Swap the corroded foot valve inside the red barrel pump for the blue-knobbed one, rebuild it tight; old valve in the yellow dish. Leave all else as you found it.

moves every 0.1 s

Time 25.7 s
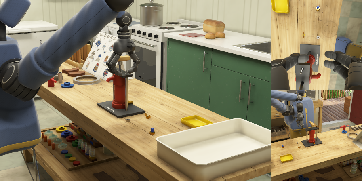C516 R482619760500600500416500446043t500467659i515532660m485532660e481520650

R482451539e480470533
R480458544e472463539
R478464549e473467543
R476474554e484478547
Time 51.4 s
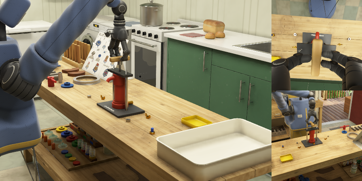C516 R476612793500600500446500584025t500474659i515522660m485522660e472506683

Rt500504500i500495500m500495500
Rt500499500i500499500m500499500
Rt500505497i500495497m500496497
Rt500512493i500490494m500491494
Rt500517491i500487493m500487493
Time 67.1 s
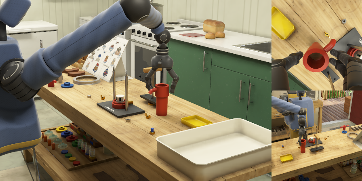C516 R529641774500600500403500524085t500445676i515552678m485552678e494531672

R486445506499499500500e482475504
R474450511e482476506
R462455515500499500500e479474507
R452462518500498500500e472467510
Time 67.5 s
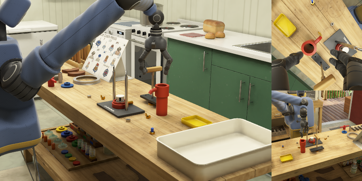C516 R519620778500600500403500523084t500445676i515552678m485552678e485519673

R446470520e474471512
R444484521499498501500e486485511
R444499521500497501500e497496511
R449517520e506505512
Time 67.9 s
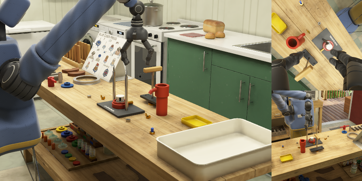C516 R495612786501600500402501519084t500446676i515552678m485552678e477510678

R455532517500498501500e513513514
R465546513500498501500e520520516
R473554510500498501500e524525515
R482559506501498501500e526529515
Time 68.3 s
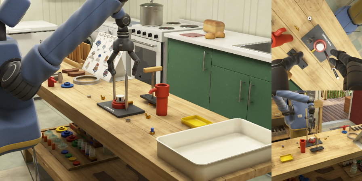C516 R480630792501600499401501517084t500446676i515552678m485552678e483516685

R489557504
R494544502501499501500e525532508
R497530500e519526505
R499514500e510514501
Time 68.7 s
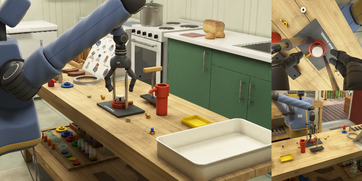C516 R477650793500600500401500515084t500446676i515552678m485552678e492528690

Re504506500
R498499501
hold
R499500500t500505500i500496500m500496500
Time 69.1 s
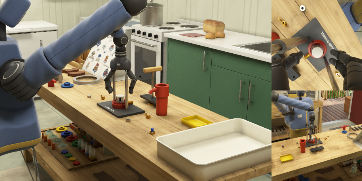C516 R477652793500600500401500515084t500446676i515552678m485552678e493529690

R499507499t500513500i500488500m500488500
R498514499i500488500m500488500
R498517500t500501500i500499500m500499500
R498516500t500508499i500493499m500493499
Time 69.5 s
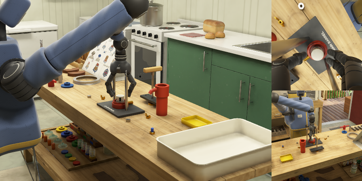C516 R477657793499600500401499515064t500456676i515543678m485543678e495532691

R499509500500500499500t500503500i500496500m500497500
R499502500t500510499i500492499m500492499
Rt500520495i500484497m500484497
Rt500504500i500496500m500496500
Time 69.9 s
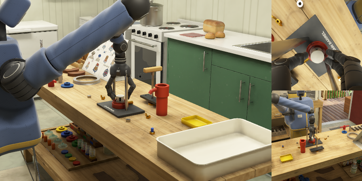C516 R477659792500600500401500515047t500466675i515535677m485535677e496533692

Rt500499502i500499501m500499501
Rt500495503
Rt500502500i500499500m500499500
Rt500506499i500496500m500496500
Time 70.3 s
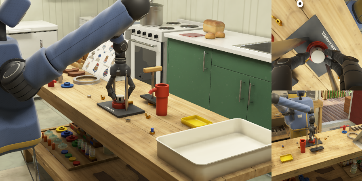C516 R477660792500600500401500515043t500467676i515533678m485533678e496533692

Rt500505500
Rt500503501i500496501m500496501
Rt500498501i500496501m500496501
Rt500499500i500500501m500501500
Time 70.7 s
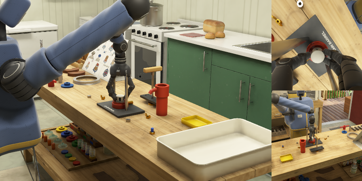C516 R477659792500600500401500515038t500469677i515529679m485530679e496533692

Rt500503499i500499499m500499499
Rt500508498i500498499m500498499
R499498500t500506498
R499490501t500504499i500496499m500496499
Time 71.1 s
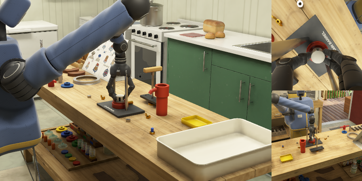C516 R477659792500600500401500515035t500472676i515529678m485531678e496533692

R499481501m500495499
R498474501e491487493
R498469500t500504499e489484492
R498458500e486480490
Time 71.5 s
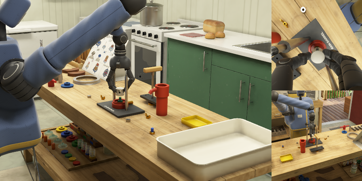C516 R477647792500600500401500515035t500472676i515528678m485530678e492528689

R499447501t500505499e482476488
R499439501m500495499e479474488
R499437502e477473490
R500442505i500496499e477475497
